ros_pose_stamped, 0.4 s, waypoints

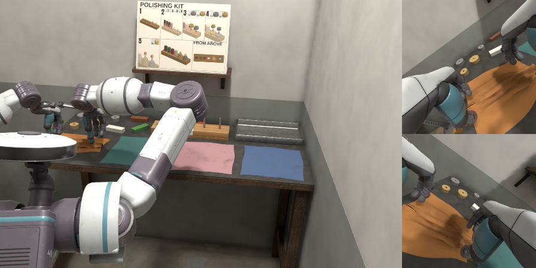R 805 -52 856, 0 0 -100, 98 -21 0, 51, tips 21 23 153, 30 95 154, 6 95 154. L 842 132 853, 0 0 -100, -98 21 0, 43, tips 21 -26 153, 30 -90 155, 6 -90 154. Base. Camera -729 -361 1582, 90 -9 -43, -9 -100 3
right_pose: {position: {x: 0.8055, y: -0.0515, z: 0.8559}, orientation: {x: -0.778, y: -0.628, z: 0.000, w: 0.001}}
right_gripper: {position: 0.0513}
right_thumb: {thumb_x: 0.0211, thumb_y: 0.0229, thumb_z: 0.1531}
right_index: {index_x: 0.0297, index_y: 0.0945, index_z: 0.1544}
right_middle: {middle_x: 0.0055, middle_y: 0.0947, middle_z: 0.1542}
left_pose: {position: {x: 0.8416, y: 0.1316, z: 0.8525}, orientation: {x: -0.630, y: 0.777, z: 0.001, w: 0.001}}
left_gripper: {position: 0.0434}
left_thumb: {thumb_x: 0.0212, thumb_y: -0.0260, thumb_z: 0.1531}
left_index: {index_x: 0.0296, index_y: -0.0896, index_z: 0.1548}
left_middle: {middle_x: 0.0062, middle_y: -0.0899, middle_z: 0.1544}
base: {forward: 0.0000, left: 0.0000, turn_left: 0.000}

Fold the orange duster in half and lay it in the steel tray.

right_pose: {position: {x: 0.7910, y: -0.0492, z: 0.8808}, orientation: {x: -0.778, y: -0.628, z: 0.000, w: 0.001}}
right_gripper: {position: 0.0568}
right_thumb: {thumb_x: 0.0210, thumb_y: 0.0187, thumb_z: 0.1531}
right_index: {index_x: 0.0296, index_y: 0.0967, index_z: 0.1546}
right_middle: {middle_x: 0.0056, middle_y: 0.0962, middle_z: 0.1541}
left_pose: {position: {x: 0.7969, y: 0.1352, z: 0.8700}, orientation: {x: -0.630, y: 0.777, z: 0.001, w: 0.001}}
left_gripper: {position: 0.0439}
left_thumb: {thumb_x: 0.0213, thumb_y: -0.0261, thumb_z: 0.1532}
left_index: {index_x: 0.0296, index_y: -0.0898, index_z: 0.1548}
left_middle: {middle_x: 0.0062, middle_y: -0.0897, middle_z: 0.1545}
